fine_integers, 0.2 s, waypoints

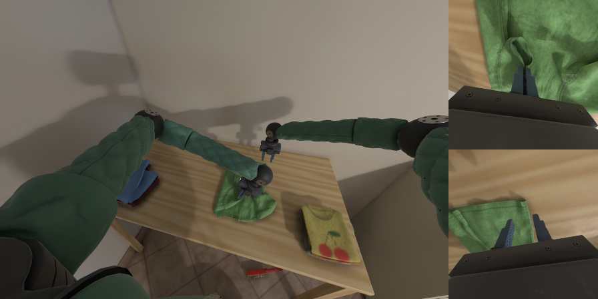R 871 -61 877, -1 0 -100, -1 -100 0, 40. L 614 52 842, 6 38 -92, -15 -91 -39, 4. Base. Camera 149 21 1554, 73 19 -66, 25 -97 0
87137,-6087,87674,-31389,213,104,3974,61401,5235,84216,-27378,2206,-416,363,0,0,0

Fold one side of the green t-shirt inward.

87137,-6109,87660,-31400,212,100,3975,61411,4570,83687,-26441,2096,-490,621,0,3,3
